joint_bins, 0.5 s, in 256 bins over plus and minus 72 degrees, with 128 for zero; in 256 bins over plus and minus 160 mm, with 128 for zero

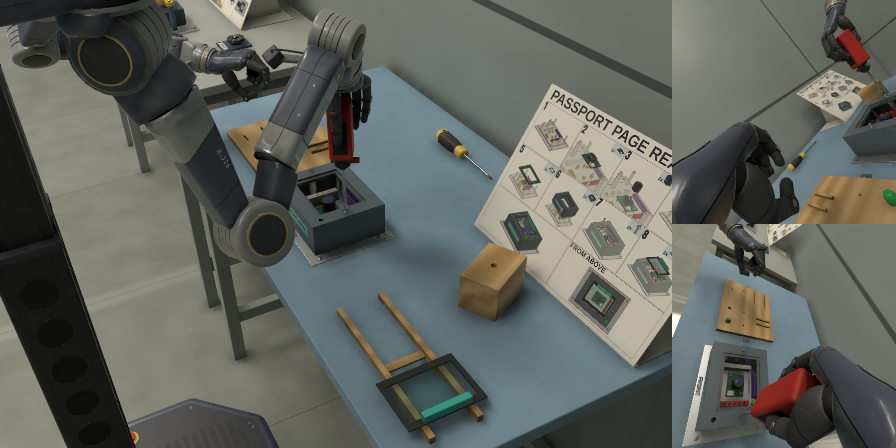R joints 32 29 -47 110 45 -96 -25, 426 -75 243, -1 -1 -100, 50 86 -2, 36, tips 15 20 124, 21 71 126, 4 71 126, -12 66 122, -28 65 109. L joints 107 49 -109 78 -38 57 71, 422 312 151, 47 -47 -74, -53 52 -67, 7, tips 18 -31 106, 18 -63 108, 6 -43 74, -10 -41 66, -21 -39 60. Torso joints 754. Base. Camera -27 -1079 845, 32 74 -59, 90 -43 -6

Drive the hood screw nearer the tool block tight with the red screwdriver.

128 126 127 127 127 130 126 56 128 128 128 128 128 128 128 128 128 128 128 128 128 128 128 128 128 128 128 128 128 128 18 128 128 128 128 128 128 128 128 128 128 128 128 128 128 128 128 128 128 128
